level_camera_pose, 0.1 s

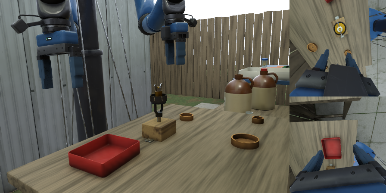R -211 79 581, 3 100 -9, -89 6 46, 94. L 104 48 818, 1 100 -3, -41 3 91, 56. Base. Camera 303, -1 20 98, 100 4 0
R447520395503600491411506546094 L526512454501600497459503591056 B500500500

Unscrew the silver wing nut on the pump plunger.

L520515450500600499428501569045
